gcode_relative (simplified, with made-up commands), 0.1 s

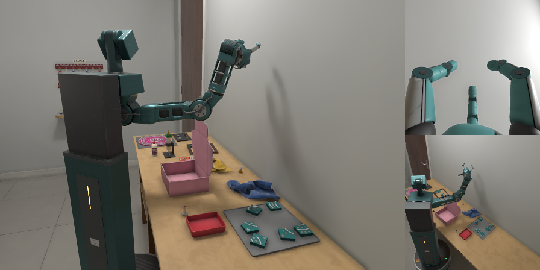R 428 -453 1460, 94 -11 33, -34 -12 93, 66, tips 0 -41 152, 36 21 152, -36 21 152. Base. Camera -824 -759 1420, 88 38 -29, 40 -92 2

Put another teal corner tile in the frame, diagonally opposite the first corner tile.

G91 G1 X-17.0 Y-17.9 Z-9.1 A6.3 B-0.6 C-4.0 S66.1
